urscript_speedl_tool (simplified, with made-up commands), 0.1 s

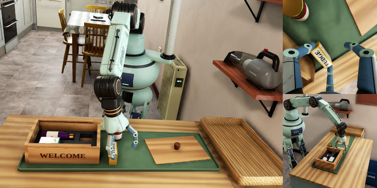R -8 584 756, 24 97 3, 60 -12 -79, 87, tips 0 -52 147, 44 25 147, -45 26 147. Base. Camera 1365, 5 43 90, 99 -13 0

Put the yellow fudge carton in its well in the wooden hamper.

speedl(in_tool([0.000, 0.000, 0.000, 0.00, 0.00, 0.00]), a=5)
rq_move(114)
set_thumb([0.000, 0.046, -0.010])
set_index([-0.053, -0.031, -0.010])
set_middle([0.061, -0.024, -0.010])
set_base([0.000, 0.000, 0.00])
